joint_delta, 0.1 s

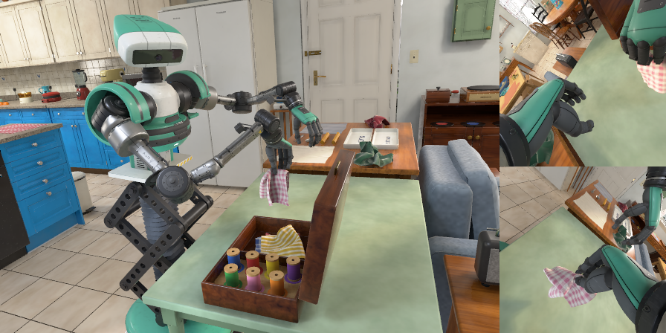R joints 50 13 -41 95 65 -90 -37, 455 43 161, 1 0 -100, -2 100 0, 0, tips 15 38 125, 22 51 126, 4 49 125, -13 47 122, -28 49 109. L joints 55 63 -43 110 71 -68 9, 518 228 210, 0 0 -100, -87 50 0, 48, tips 15 -16 124, 21 -78 125, 4 -78 125, -13 -79 122, -27 -80 109. Torso joints 269. Base. Camera 811 -1042 564, -37 87 -32, 93 36 -9

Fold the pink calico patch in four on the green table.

R502497497497497500502500t501513496i498492497m500498499r500501500l500500500 L497504502499504504496501t500500500i500500500m500500500r500500500l500500500 B500464500
